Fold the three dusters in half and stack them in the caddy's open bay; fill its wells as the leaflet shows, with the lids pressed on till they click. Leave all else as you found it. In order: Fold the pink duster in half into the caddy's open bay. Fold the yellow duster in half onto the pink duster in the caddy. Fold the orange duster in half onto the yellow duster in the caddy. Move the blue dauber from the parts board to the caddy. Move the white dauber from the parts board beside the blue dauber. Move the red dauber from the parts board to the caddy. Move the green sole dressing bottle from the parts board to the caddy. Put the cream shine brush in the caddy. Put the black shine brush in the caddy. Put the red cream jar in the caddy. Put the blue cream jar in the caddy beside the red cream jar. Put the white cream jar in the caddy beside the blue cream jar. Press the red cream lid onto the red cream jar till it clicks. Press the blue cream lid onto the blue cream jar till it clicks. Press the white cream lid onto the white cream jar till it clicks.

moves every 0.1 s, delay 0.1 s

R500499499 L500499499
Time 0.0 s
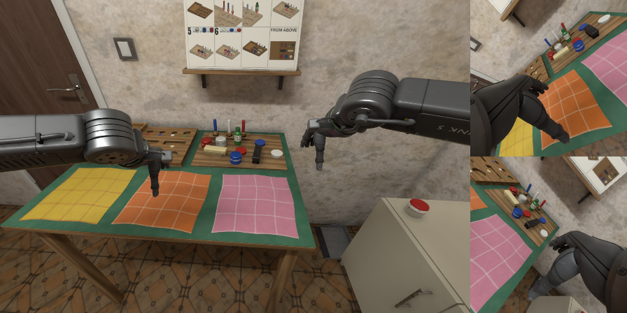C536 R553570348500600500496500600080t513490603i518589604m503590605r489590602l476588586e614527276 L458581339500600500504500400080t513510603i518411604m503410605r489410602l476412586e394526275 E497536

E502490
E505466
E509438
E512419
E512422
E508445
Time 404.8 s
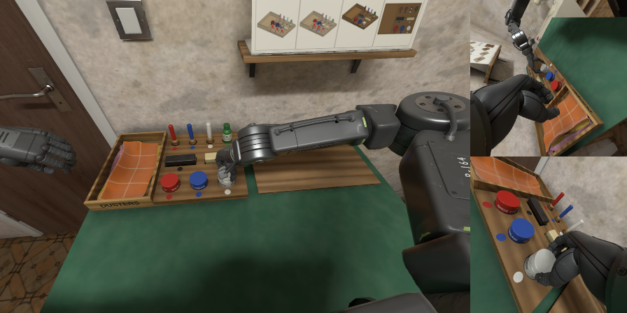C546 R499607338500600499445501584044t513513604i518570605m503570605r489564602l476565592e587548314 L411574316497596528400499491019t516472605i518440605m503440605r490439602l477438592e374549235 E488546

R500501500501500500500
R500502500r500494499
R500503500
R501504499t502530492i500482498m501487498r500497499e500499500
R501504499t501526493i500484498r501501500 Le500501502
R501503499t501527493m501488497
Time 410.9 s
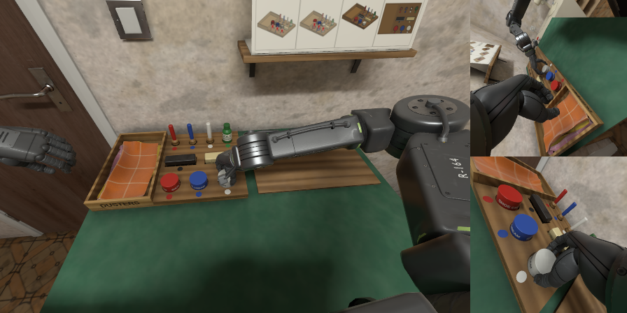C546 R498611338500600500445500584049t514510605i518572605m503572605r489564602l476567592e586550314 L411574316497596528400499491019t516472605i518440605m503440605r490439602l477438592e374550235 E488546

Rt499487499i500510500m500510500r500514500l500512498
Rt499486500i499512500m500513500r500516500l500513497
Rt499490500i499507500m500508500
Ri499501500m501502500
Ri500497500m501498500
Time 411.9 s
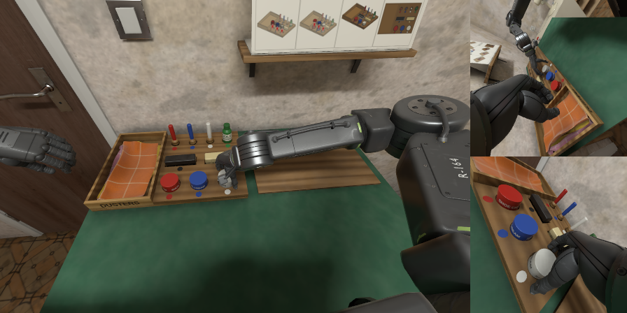C546 R498611338500600500445500584074t513496605i518583605m504583605r489583602l476583589e586550314 L411574316497596528400499491019t516472605i518440605m503440605r490439602l477438592e374550235 E488546

R510473499
R517467499
R516473499e515485491
Re507490495
R504494499
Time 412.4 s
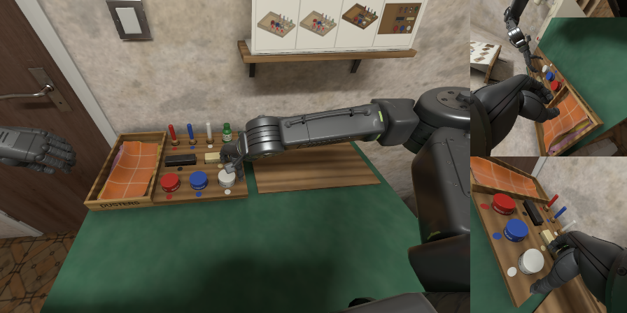C546 R503601338500600500445500584074t513496605i518583605m504583605r489583602l476583589e591544312 L411574316497596528400499491019t516472605i518440605m503440605r490439602l477438592e374550235 E488546

hold
hold
hold
R517493500500501500500t500494499i500505499m500505500r500506500l500504498 L500498497t497510500i500499500m500499500r500499500l500499500
R533487500500502500500t500493499i500507499m500507500r500507500l500505497 L499497496t497516500i500493500m500493500r500494500l500494500
R547482500500503500500 L498496494t497520500i500488500m500488500r500488500l500488500
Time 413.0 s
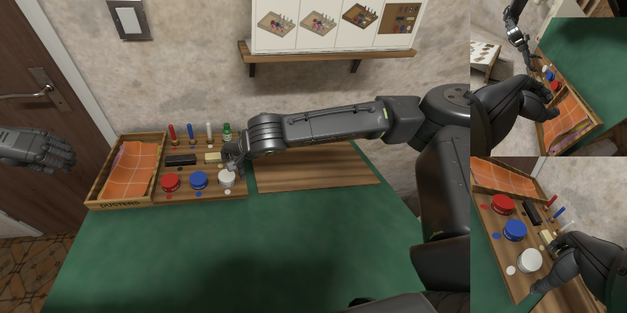C546 R504600338500600500445500584076t513495604i518584605m504584605r489584603l476583588e592544311 L411574316497596528400499491020t515473605i518440605m503440605r490439602l477438592e374550235 E488546

R552481498 L499495493t499520499i500484500m500484500r500485500l500487499
R552481498500502500500 L498495493t500520499i500482500m500482500r500482500l500487497
R551481499 L498495494t500519498i500483499m500482500r500483500l500489496
R551482499 L497495494t500514499i500488499m500487500r500489500l500490495
R551482499500502499500 L497496494i500494499r500493500l500492496
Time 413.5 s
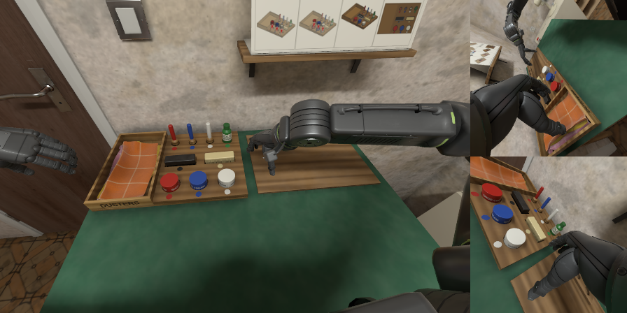C546 R526592338500600500448499586080t513490603i518590604m504590605r489590602l477585587e613544293 L409572314497596528400499491078t513505604i518415605m503415606r489415602l477418589e373549233 E488546

R552482499 L497496494r500496500
R550482499 L498496494
R542485499499501500500 L498495494
R532488499 L498496494
R519493499 L498497496
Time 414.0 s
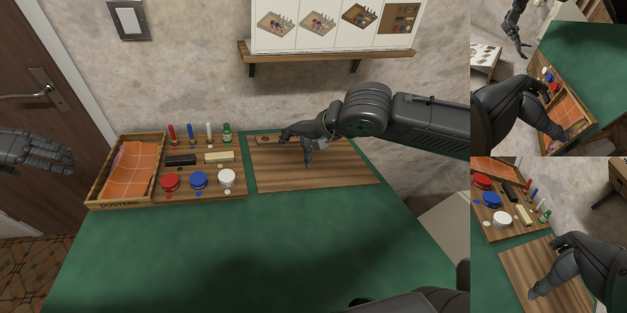C546 R546585337500600500450500587080t513490603i518590604m504590605r489590602l477585587e623547277 L408571312497596528400499491080t513510603i518411604m503411605r489410602l477412586e373549231 E488546

hold
hold
hold
hold
hold
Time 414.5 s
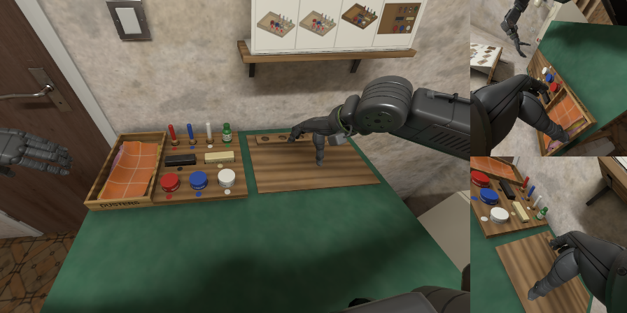C546 R549584337500600500450500587080t513490603i518590604m504590605r489590602l477585587e624548275 L408570311497596528400499491080t513511603i518411604m503411605r489410602l477412586e373549230 E488546

hold
hold
hold
hold
hold
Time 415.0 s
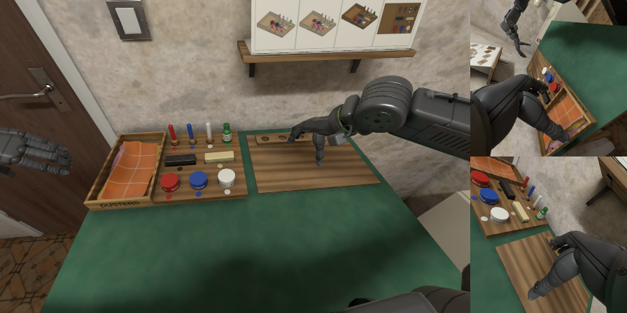C546 R549584337500600500450500587080t513490603i518590604m504590605r489590602l477585587e624548275 L408570311497596528400499491080t513511603i518411604m503411605r489410602l477412586e373549230 E488546

hold
hold
hold
hold
hold
R500499499
hold
hold
hold
R500500499
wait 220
done
